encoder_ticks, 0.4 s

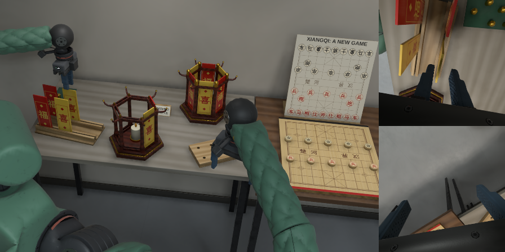R joints 150 79 -121 127 -65 106 -131, 498 -434 300, 0 -1 -100, 0 100 -1, 110. L joints 120 64 -108 114 106 -93 -26, 674 362 206, 0 0 -100, 96 26 0, 26. Torso joints 462. Base. Camera -432 -790 1256, 68 37 -63, 51 -86 4
3759,2948,668,3496,1313,3256,555,110,3416,2774,821,3343,3249,989,1749,26,462,0,0,2048

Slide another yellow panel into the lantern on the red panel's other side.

3759,2947,668,3496,1313,3256,555,110,3400,2775,819,3349,3236,1002,1753,26,462,0,0,2048
